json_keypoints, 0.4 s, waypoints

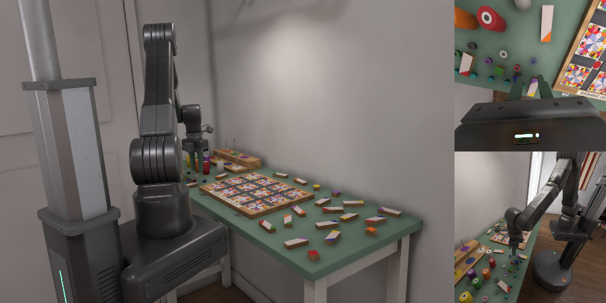R 501 341 68, 0 0 -100, 5 -100 0, 31. Base. Camera -456 -707 478, 72 66 -24, 66 -75 -6
{"arm": {"points": [501.4, 341.5, 188.1, 500.2, 366.5, 68.0, 502.6, 315.6, 68.2]}, "base": [0.0, 0.0, 0.000]}

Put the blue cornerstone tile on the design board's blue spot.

{"arm": {"points": [485.0, 374.4, 163.8, 482.5, 400.2, 43.9, 487.8, 349.5, 43.7]}, "base": [0.2, 0.1, 0.000]}
